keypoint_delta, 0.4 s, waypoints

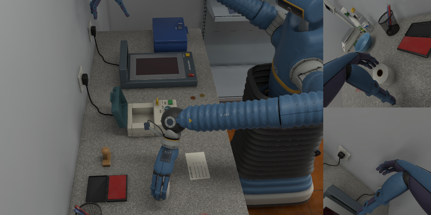R -217 728 1357, 0 100 0, -100 0 -5, 116, tips 15 -27 139, 23 111 142, 6 111 142, -11 111 137. L 2 1009 698, 2 100 5, 29 -5 96, 106, tips 15 19 142, 23 -102 142, 6 -102 142, -10 -103 137. Camera 1073, 0 69 73, 100 0 0

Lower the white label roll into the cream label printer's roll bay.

R500500500500500499500500499 L500500500496501487504499513t500496501i500509501m500512500r500500500
